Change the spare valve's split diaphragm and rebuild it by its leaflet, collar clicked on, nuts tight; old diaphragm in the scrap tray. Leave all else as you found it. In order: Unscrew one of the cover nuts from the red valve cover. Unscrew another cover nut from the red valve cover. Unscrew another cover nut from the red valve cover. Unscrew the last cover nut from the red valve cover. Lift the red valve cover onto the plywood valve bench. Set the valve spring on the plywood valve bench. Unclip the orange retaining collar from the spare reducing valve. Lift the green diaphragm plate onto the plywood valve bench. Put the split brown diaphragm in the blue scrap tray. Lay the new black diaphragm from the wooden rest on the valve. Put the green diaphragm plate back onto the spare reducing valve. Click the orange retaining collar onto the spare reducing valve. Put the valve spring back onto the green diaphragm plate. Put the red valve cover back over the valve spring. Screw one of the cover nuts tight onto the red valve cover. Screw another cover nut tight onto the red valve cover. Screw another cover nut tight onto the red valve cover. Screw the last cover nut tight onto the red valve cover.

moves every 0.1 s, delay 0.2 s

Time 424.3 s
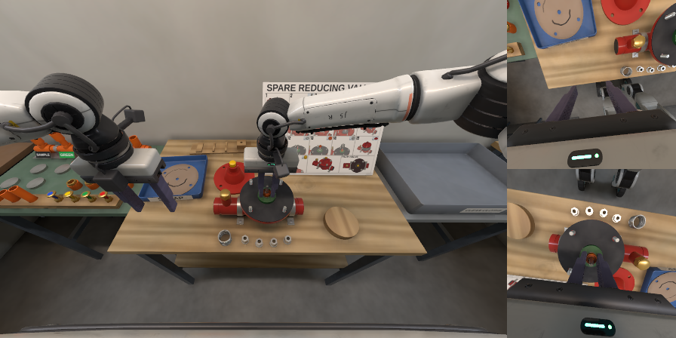C548 R507612328500600501400500501024e574521303 L436594306500600500600500499071e370530270 E500548

R501504499
R501501499
R501499499
R501497499
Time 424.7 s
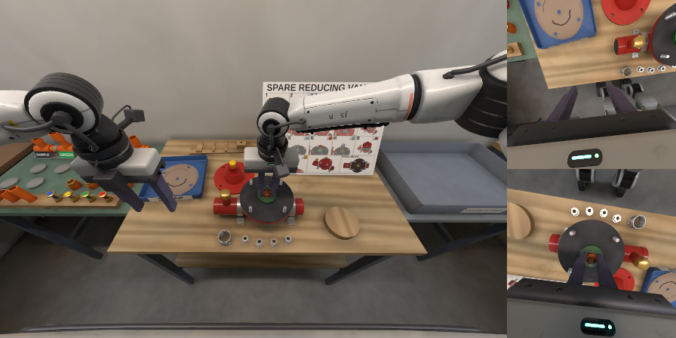C548 R507612327500600500400500501024e574521303 L436594306500600500600500499071e370530270 E500548

hold
R500497500
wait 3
R500496500
R500495500
R500495500
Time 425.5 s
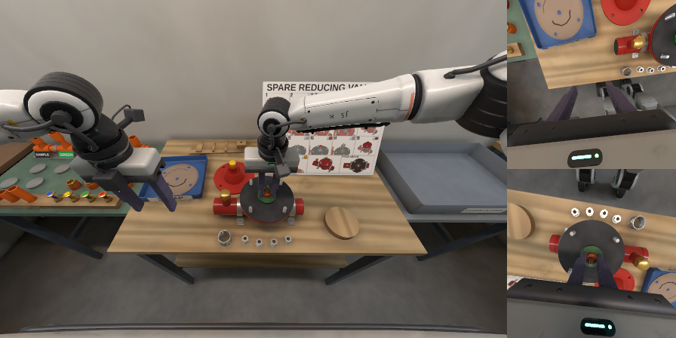C548 R507612327500600500400500501024e574521302 L436594306500600500600500499071e370530270 E500548

hold
hold
hold
R500499500
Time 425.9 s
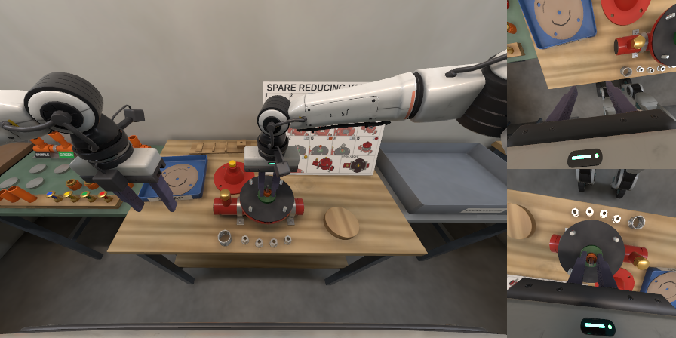C548 R507611327500600499400500501024e574521302 L436594306500600500600500499071e370530270 E500548

R500500500
R500501499
R500500499
hold
R500499500
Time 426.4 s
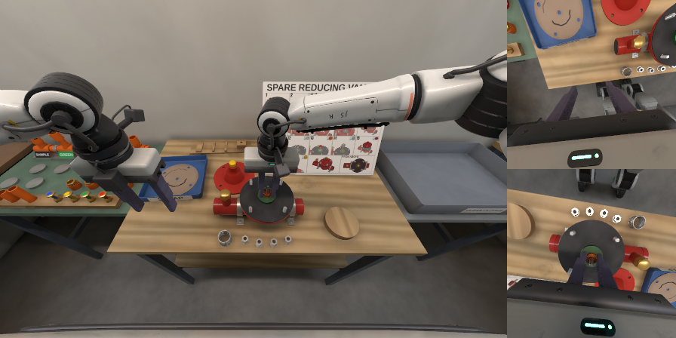C548 R507612327500600500400500501024e574521302 L436594306500600500600500499071e370530270 E500548

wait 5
R500498499
hold
hold
hold
R500498500500500500510 L500500500500500500485
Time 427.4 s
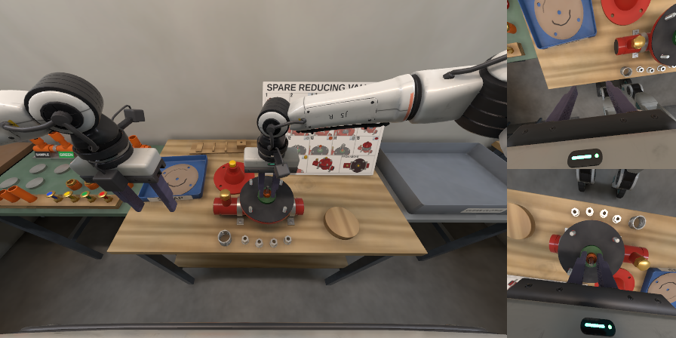C548 R507612327500600500400500501024e574521302 L436594306500600500600500499071e370530270 E500548

R500498500500500500509
hold
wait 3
R500496499
R500488500
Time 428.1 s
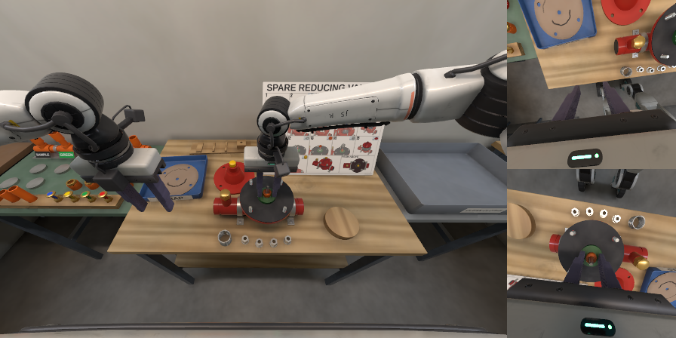C548 R507611327500600500400500501033e574521302 L436594306500600500600500499056e370530270 E500548

R501478500500498500500
R504469499500494500500
R510470496500485500500 L505502499
R517479493500472500500 L513505498e507497510
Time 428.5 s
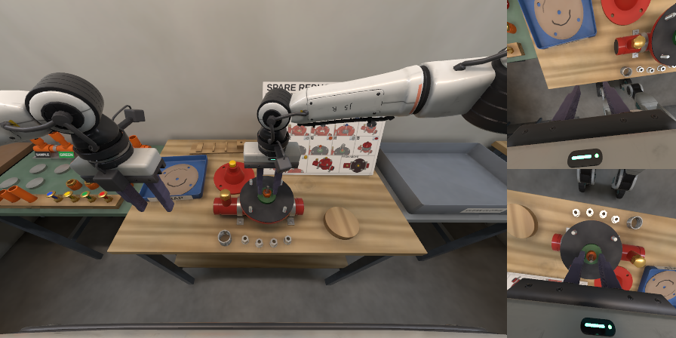C548 R507606327500600500400500499033e575519302 L436594306500600500600500499056e370530270 E500548

R523489490500461500500 L526511497
R528496488500454500500 L540516496
R530500487500451499500e529503488 L547522495
R531500486499450499500e529503486 L548526496
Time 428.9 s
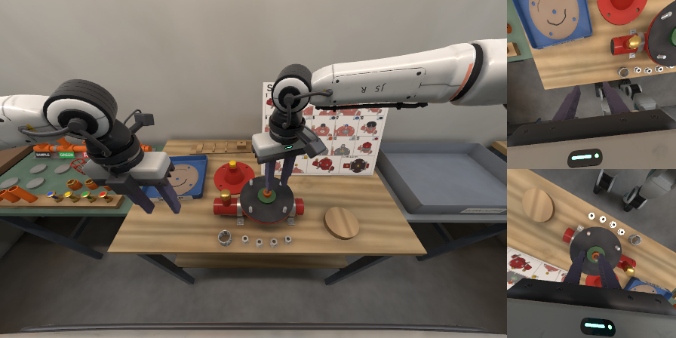C548 R514596324500600500408500462033e583515298 L442596305500600500600500499056e374530275 E500548

R531500486499449499500e529505485 L542529496
R530500486500449500500e530506483 L535532497
R530500486500449500500e529505481 L528535498
R531500486499449499500 L522537499
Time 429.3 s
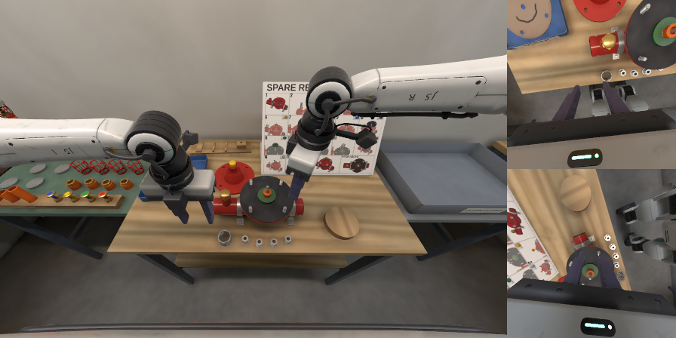C548 R527596318500600500458500409033e596517292 L462607303500600499600500499056e388534290 E500548

R531500486499449499500 L515533500
R530500486499449500500 L510524500
R530500485500449500500 L506514500
R530500485500449499500e523506474 L502506500
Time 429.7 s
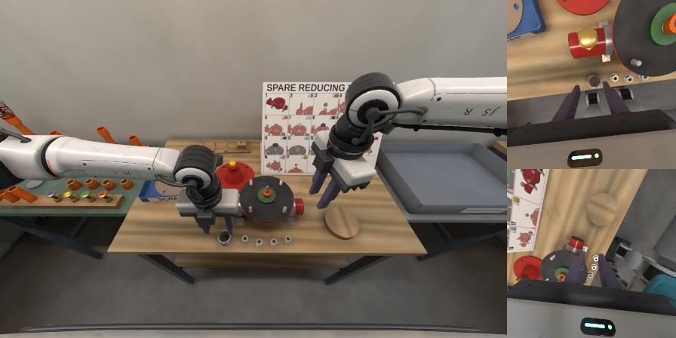C548 R540596312500600500533500406033e609520283 L472622302500600499600500499056e398542296 E500548

R530500486500450499500e520503473
R529500487499452499500
R525500489499459499500
R517500492499471500500
